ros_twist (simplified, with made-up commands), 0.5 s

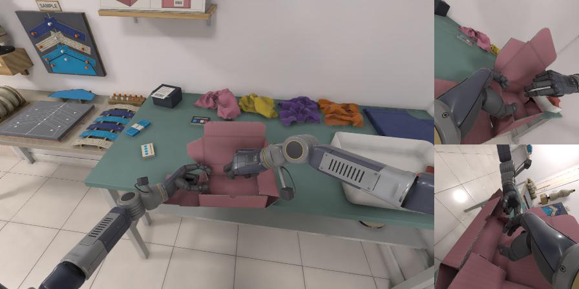R 564 -1 887, 40 10 -91, -11 99 6, 29, tips 16 27 123, 23 72 125, 6 72 125, -10 40 65, -21 39 59. L 549 109 864, 6 -99 -12, -99 -5 -10, 46, tips 20 -18 125, 24 -79 125, 9 -79 125, -10 -41 65, -21 -40 58. Base. Head 8 42. Camera 114 12 1419, 74 10 -67, 14 -99 0

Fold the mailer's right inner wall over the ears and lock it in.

right_twist: {linear: {x: -0.013, y: -0.051, z: 0.034}, angular: {x: 0.16, y: -0.05, z: 0.09}}
right_gripper: {position: 0.044}
right_thumb: {thumb_x: 0.000, thumb_y: 0.000, thumb_z: 0.000}
right_index: {index_x: 0.000, index_y: 0.000, index_z: 0.000}
right_middle: {middle_x: 0.000, middle_y: 0.000, middle_z: 0.000}
right_ring: {ring_x: 0.000, ring_y: 0.000, ring_z: 0.000}
right_little: {little_x: 0.000, little_y: 0.000, little_z: 0.000}
left_twist: {linear: {x: 0.001, y: -0.001, z: 0.007}, angular: {x: 0.00, y: -0.01, z: 0.00}}
left_gripper: {position: 0.050}
left_thumb: {thumb_x: 0.000, thumb_y: 0.000, thumb_z: 0.000}
left_index: {index_x: 0.000, index_y: 0.000, index_z: 0.000}
left_middle: {middle_x: 0.000, middle_y: 0.000, middle_z: 0.000}
left_ring: {ring_x: 0.000, ring_y: 0.000, ring_z: 0.000}
left_little: {little_x: 0.000, little_y: 0.000, little_z: 0.000}
cmd_vel: {linear: {x: 0.000, y: 0.000}, angular: {z: 0.000}}
head: {pan: 0.00, tilt: 0.00}
